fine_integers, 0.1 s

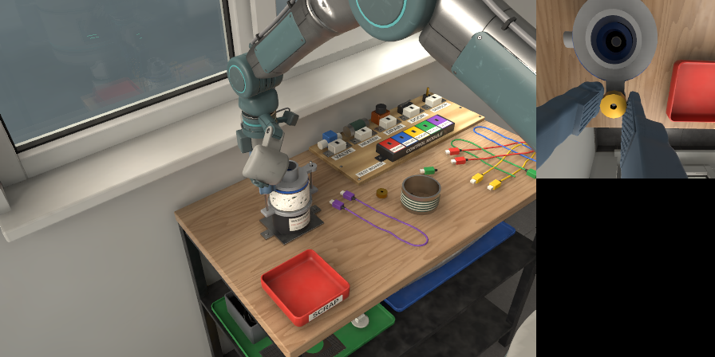R 703 41 149, -3 2 -100, -96 28 3, 25. Camera 25 460 783, 67 -42 -61, -58 -81 -8
70269,4087,14861,18717,-25086,-476,2477

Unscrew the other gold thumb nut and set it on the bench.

70238,3359,14922,24507,-19334,-421,0
